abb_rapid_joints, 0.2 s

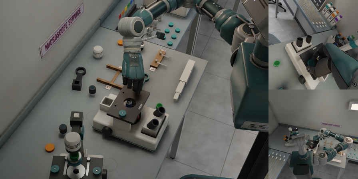R joints 86 60 -87 114 118 -66 -54, 416 -103 151, -1 1 -100, -21 98 1, 12, tips 19 28 124, 15 65 125, 7 45 69, -10 42 62, -21 40 56. Torso joints 640. Base. Camera 385 862 1186, 3 -68 -73, -99 -9 5
MoveAbsJ [85.7,59.6,-87.2,113.8,117.6,-66.2,-54.3], vmax, fine, tool0;
g_MoveTo 12.1;
Set_thumb [19.1,27.7,124.5];
Set_index [15.0,65.0,125.2];
Set_middle [6.8,44.7,69.4];
Set_ring [-10.0,41.7,61.8];
Set_little [-21.3,40.4,55.6];
Set_torso [639.7];
Set_base [0.0,0.0,0.0];

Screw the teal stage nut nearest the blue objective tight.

MoveAbsJ [85.7,59.6,-87.2,113.8,117.6,-66.2,-54.2], vmax, fine, tool0;
g_MoveTo 15.3;
Set_thumb [13.1,25.7,124.5];
Set_index [20.1,67.0,125.2];
Set_middle [6.8,44.6,69.4];
Set_ring [-10.0,41.7,61.9];
Set_little [-21.3,40.4,55.2];
Set_base [0.0,-0.2,0.0];
